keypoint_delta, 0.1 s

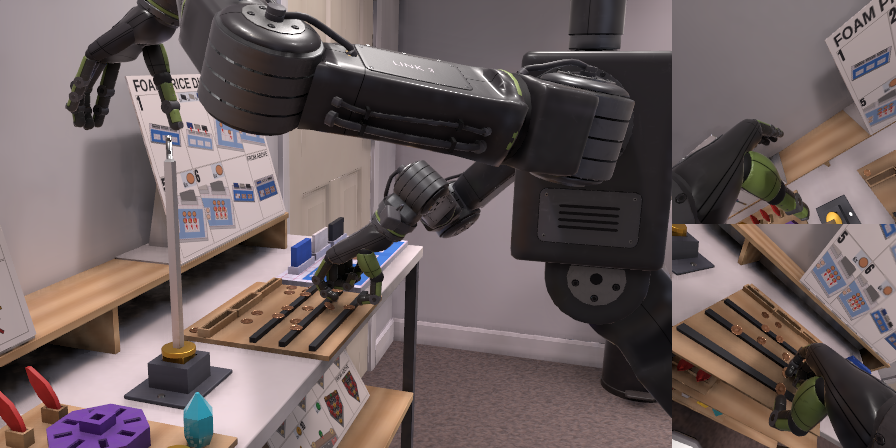R 21 374 1060, -2 100 1, -94 -2 34, 17, tips 17 24 106, 17 69 108, 7 44 74, -10 40 66, -22 40 59. L -253 71 889, 0 100 0, 95 0 -31, 96, tips 15 12 123, 21 -106 124, 4 -106 125, -13 -107 122, -28 -104 102. Base. Camera 395, 0 22 97, 100 -1 0

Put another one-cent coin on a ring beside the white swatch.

R500505500505500498496500502t500500500i500501500m500500500r500500500l500500500 L500500501500500499500500499 B500500500
